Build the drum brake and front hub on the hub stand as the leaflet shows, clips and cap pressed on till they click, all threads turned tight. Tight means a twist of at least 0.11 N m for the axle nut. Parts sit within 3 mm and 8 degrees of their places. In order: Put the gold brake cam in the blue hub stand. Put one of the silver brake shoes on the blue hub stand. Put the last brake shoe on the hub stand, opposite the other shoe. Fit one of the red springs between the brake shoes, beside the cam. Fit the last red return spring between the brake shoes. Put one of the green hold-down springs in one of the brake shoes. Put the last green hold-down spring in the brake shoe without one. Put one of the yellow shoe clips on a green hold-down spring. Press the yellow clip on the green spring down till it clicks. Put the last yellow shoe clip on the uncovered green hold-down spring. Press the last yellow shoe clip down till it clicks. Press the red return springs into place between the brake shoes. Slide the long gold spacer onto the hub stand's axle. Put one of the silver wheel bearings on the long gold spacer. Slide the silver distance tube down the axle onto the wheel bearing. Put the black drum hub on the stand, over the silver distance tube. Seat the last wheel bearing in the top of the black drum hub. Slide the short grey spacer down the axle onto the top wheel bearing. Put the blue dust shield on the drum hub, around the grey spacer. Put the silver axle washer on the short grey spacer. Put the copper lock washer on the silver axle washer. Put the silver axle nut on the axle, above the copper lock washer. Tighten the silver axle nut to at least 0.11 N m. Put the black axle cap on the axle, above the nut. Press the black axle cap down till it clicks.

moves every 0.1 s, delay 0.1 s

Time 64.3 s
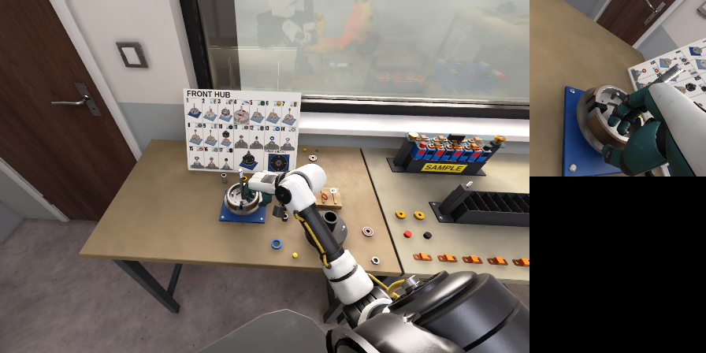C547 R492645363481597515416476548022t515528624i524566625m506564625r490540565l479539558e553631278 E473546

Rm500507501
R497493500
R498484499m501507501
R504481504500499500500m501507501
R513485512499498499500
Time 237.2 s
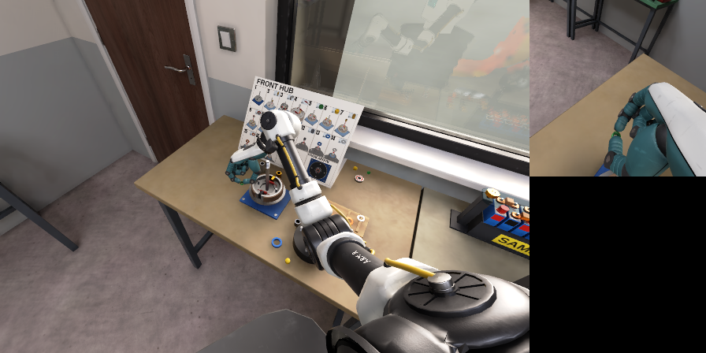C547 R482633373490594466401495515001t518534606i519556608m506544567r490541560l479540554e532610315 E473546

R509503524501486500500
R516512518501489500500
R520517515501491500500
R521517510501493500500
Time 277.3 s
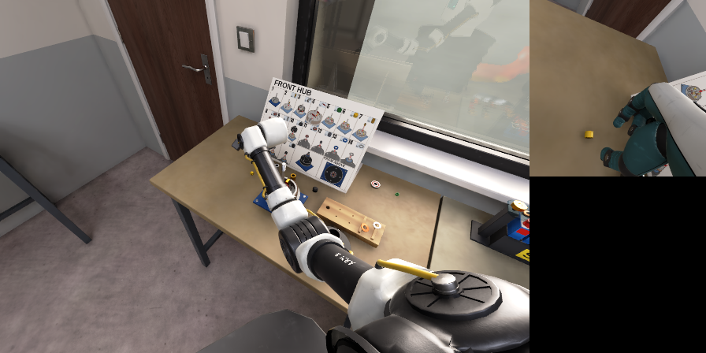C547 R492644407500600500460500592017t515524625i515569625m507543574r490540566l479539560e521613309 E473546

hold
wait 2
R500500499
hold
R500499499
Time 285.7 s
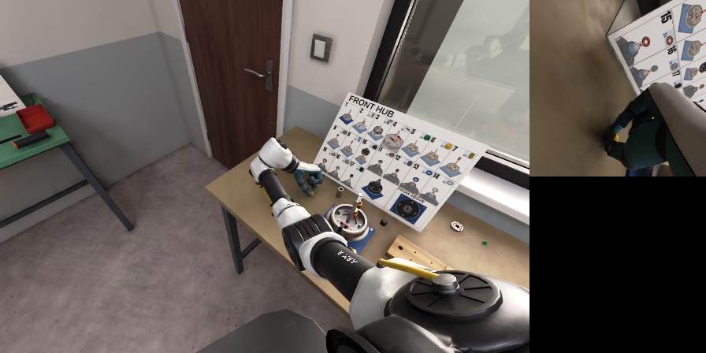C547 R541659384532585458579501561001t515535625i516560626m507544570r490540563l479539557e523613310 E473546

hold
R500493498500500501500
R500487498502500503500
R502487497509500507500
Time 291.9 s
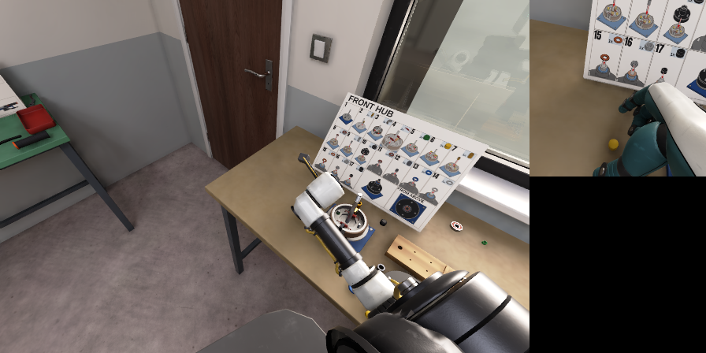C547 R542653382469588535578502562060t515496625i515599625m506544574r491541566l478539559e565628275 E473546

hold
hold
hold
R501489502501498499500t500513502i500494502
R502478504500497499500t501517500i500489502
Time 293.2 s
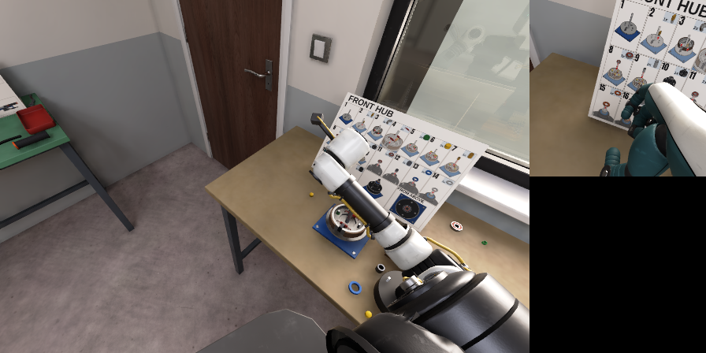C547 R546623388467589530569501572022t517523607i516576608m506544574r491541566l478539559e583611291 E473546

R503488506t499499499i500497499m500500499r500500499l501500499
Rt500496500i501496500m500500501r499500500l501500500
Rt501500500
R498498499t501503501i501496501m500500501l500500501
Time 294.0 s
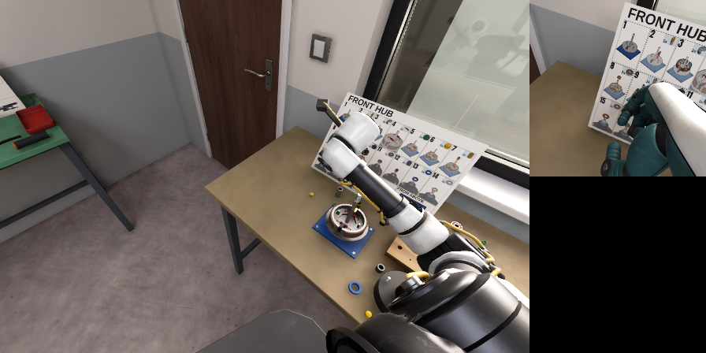C547 R548617391467590529566500575012t518527607i518565608m506543575r490540566l479539560e587605294 E473546

Rt500502499i500497499l500500499 B504503461
Rt500499501i500502501m500500501r500500501l500500501 B505504450
B506505442
B507505434
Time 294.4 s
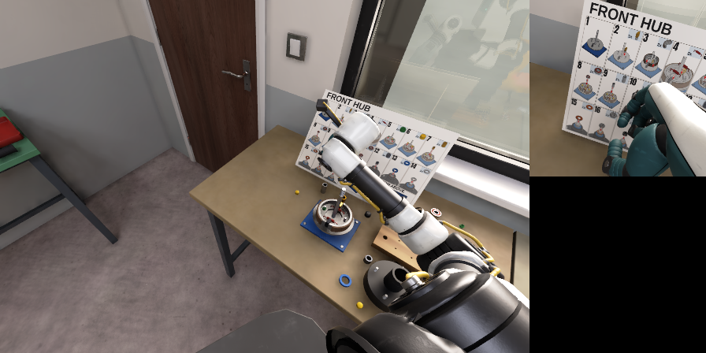C547 R548617391467590529566500575008t517530606i518562607m507543574r490540566l479539559e587605294 E473546

B507505428
B508506423
B508506421
B508506421
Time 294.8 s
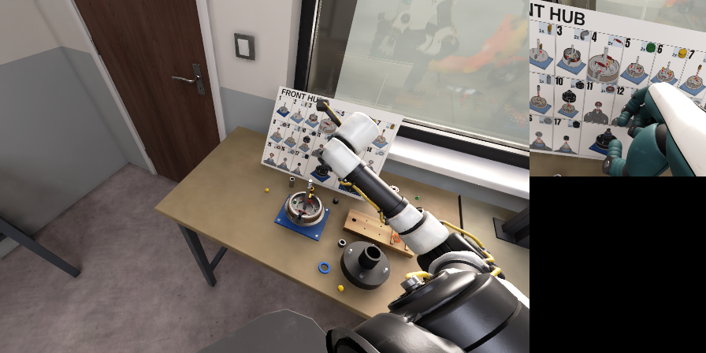C547 R548617391467590529566500575009t517530606i518564607m507543574r490540566l478539560e587605294 E473546

B508506421
B508506425
B508505430
B507505437
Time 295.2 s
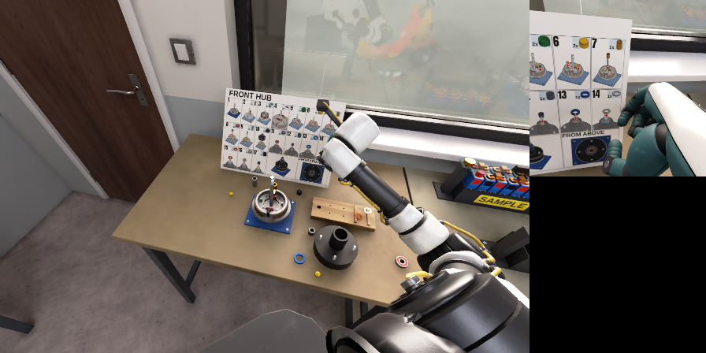C547 R548617391467590529566500575009t517530606i518564607m507543574r490540566l478539560e587605294 E473546

B506504446
B505503455
B503503466
B502502477
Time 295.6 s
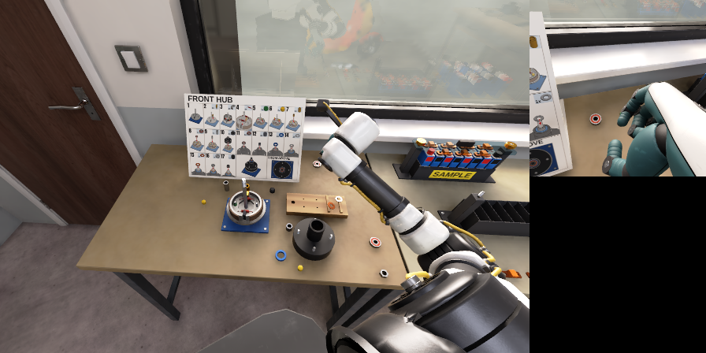C547 R548617391467590529566500575009t517530606i518564607m507543574r490540566l478539560e588605294 E473546

B501501489
hold
hold
R505501510500495499500 B500500500
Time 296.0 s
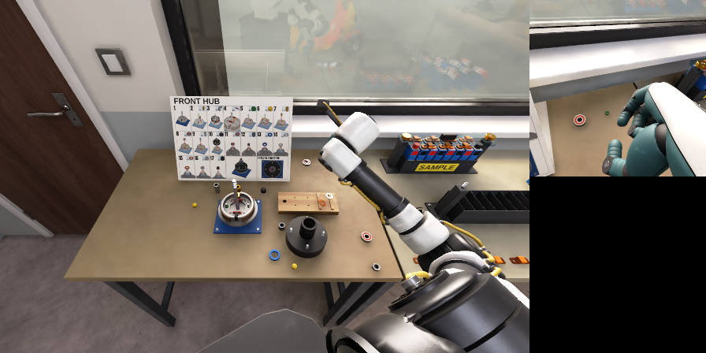C547 R548617391467590529566500575009t517530606i518564607m507543574r490540566l478539560e587605294 E473546

R511506520500489498500
R516516528499485497500
R519526532500484496500
R518534532500484497500
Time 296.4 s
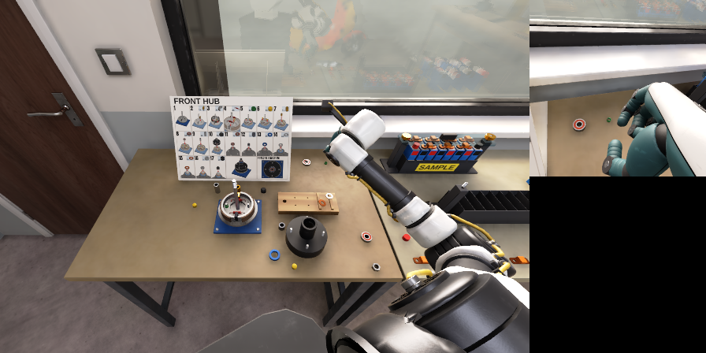C547 R553622400465591522552499585009t517530606i518564607m507543574r490540566l478539560e588602297 E473546

R517538530500484497500
R515540527501485497500
R514541525502487497500
R514542523502488497500
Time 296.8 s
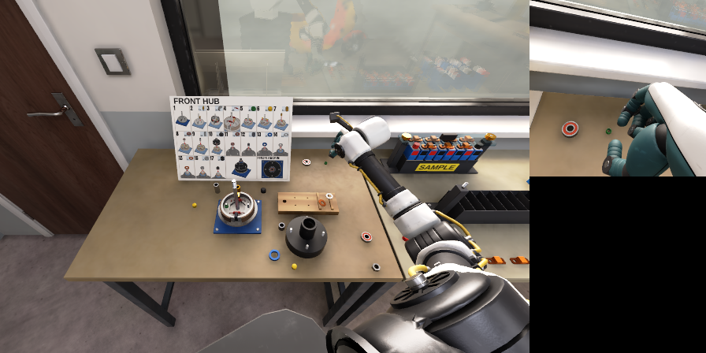C547 R560639412465593514532498595009t517530606i518564607m507543574r490540566l478539560e579606302 E473546

R513540522501489497500
R510533517501491497500
R506523512501493498500
R503513505
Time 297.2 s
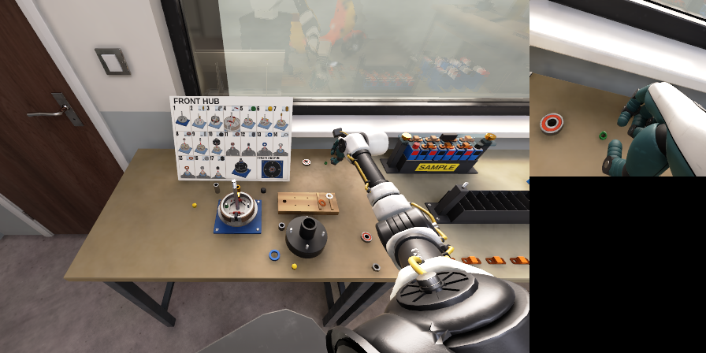C547 R565653420466594510518496598009t517530606i518564607m507543574r490540566l478539560e570605310 E473546

R501503500501499499500
hold
R500497498
R498498499
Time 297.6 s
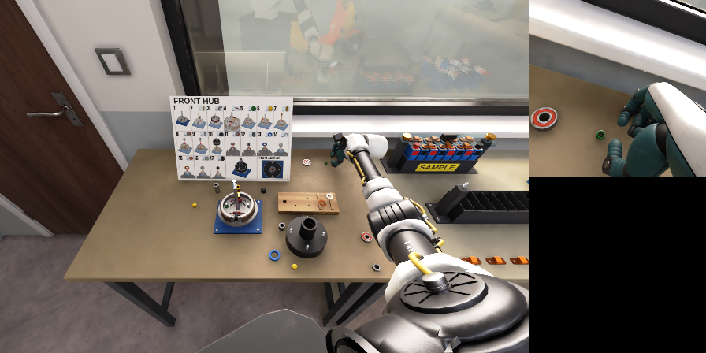C547 R566657421467594510515495599009t517530606i518564607m507543574r490540566l478539560e567603313 E473546

R493501500
R487505501
R487507501
R490507501
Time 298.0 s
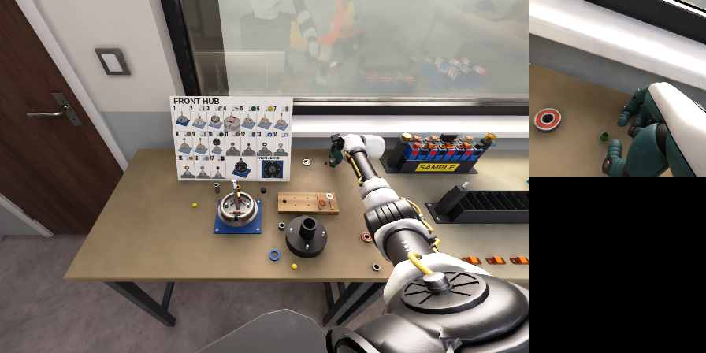C547 R563659422467594510515495599009t517530606i518564607m507543574r490540566l478539560e563604314 E473546

R495506500
R498507498
hold
hold
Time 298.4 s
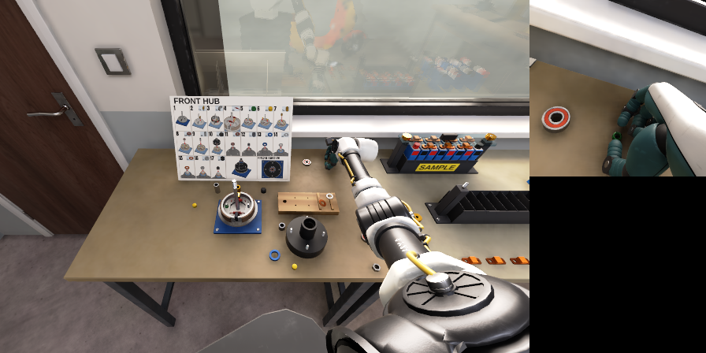C547 R562663423467594510515495599009t517530606i518564607m507543574r490540566l478539560e561604315 E473546

hold
Rt500505500i500496500
R499498498
Ri500496500
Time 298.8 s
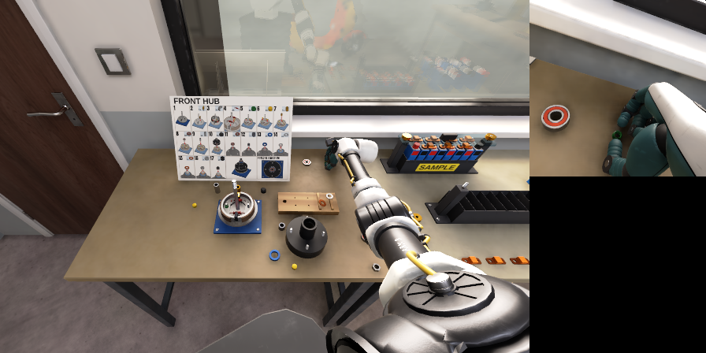C547 R562663423467594510515495599006t517532606i518562607m507543574r490540566l478539560e561604315 E473546

Ri500496500
Rt500501500i500496500
Rt500499500i500498500
Rt500499499i500499499m500500499r500500499l501500499
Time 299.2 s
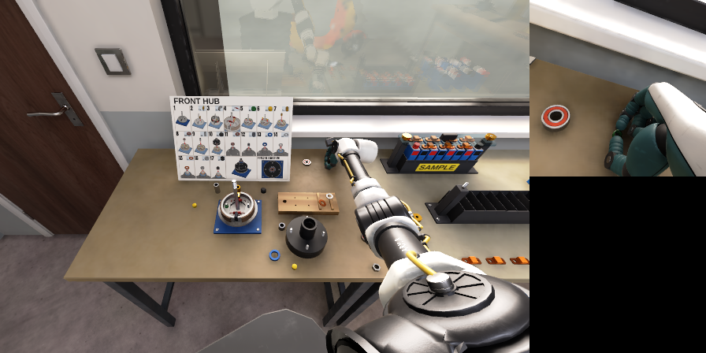C547 R561663423467594510515495599002t517534606i518558608m507543574r490540566l478539560e561604315 E473546

Rt500501499m500500497r500500497l501500497
Rt500503499i500498499
Rm500500497r500500497l500500497
Rt500502500m500500497r500500497l500500498
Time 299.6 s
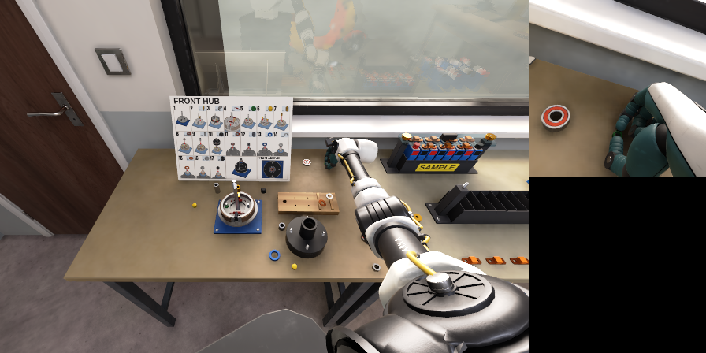C547 R561663423467594510515495599001t517535606i518558607m507543571r490540563l479539557e561604315 E473546

Rm500500497l500501498
Rr500501498
hold
R500498498
R500497497
hold
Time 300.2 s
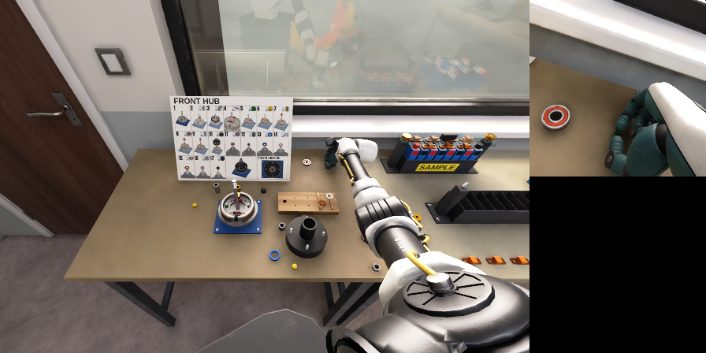C547 R562663423467594510515495599001t517535606i518558607m507543568r490541560l479540555e561604316 E473546

R500498497
hold
hold
R496491494500499500500
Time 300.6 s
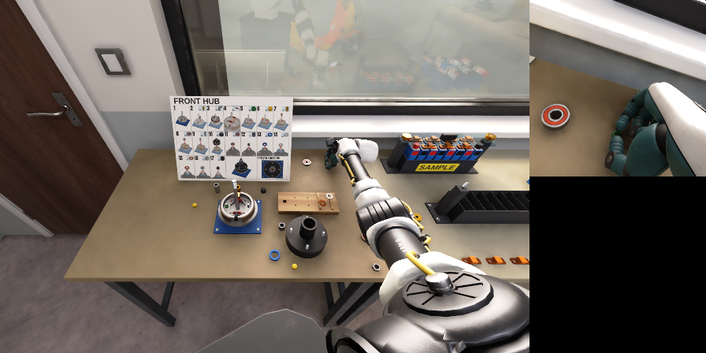C547 R562663422467594510515495599001t517535606i518558607m507543568r490541560l479540555e561604315 E473546

R490484488500497500500
R480482477500494500500i500498500
R470484467500491500500
R464486462500488500500t501502499
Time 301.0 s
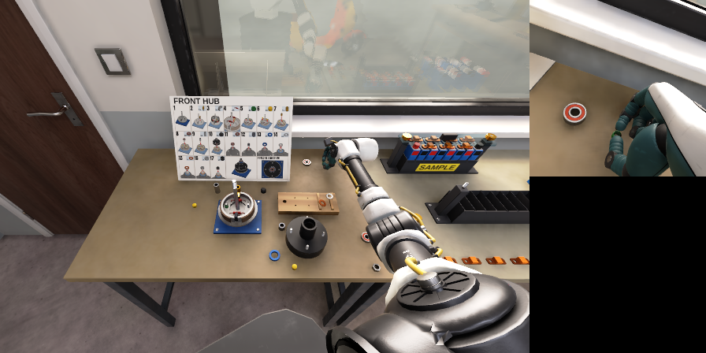C547 R556658416467594508509495599001t517535606i518557608m507543568r490541560l479540555e567608308 E473546

R462485462500487501500
R461486463499487501500t501503499i501498499
R459487463499486501500
R459487464499486500500i500497499m500501499l500500499
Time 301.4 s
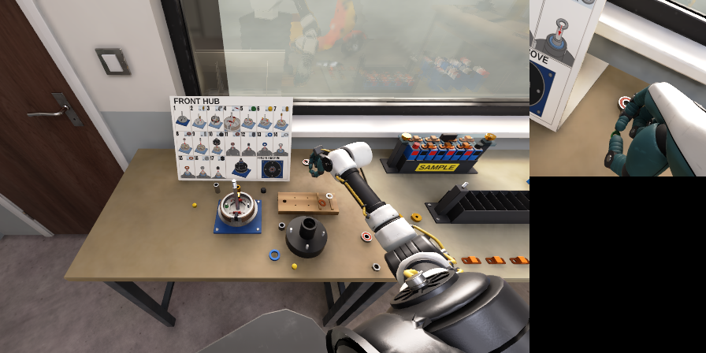C547 R538652399466594501489495599000t518535606i519557608m507543568r490541560l479540555e576613295 E473546

R459487464499486500500
R458487465500485501500
R457487467500485501500r500501499
R456488468499485500500
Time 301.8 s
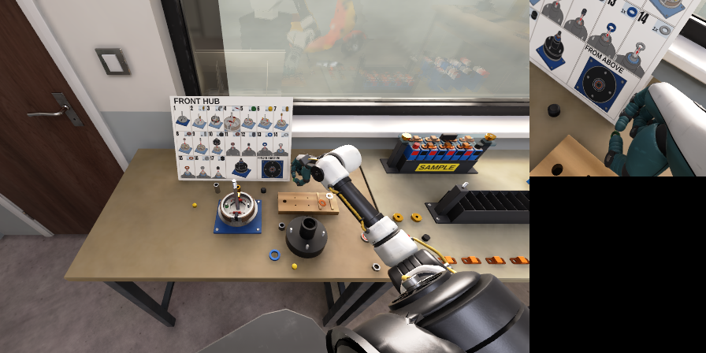C547 R523648386466594495471495596001t518535606i518557608m507544567r490541560l478540554e576616291 E473546

R455488468499485500500
R455489469499485500500
R456490469500486500500
R455492470500487500500
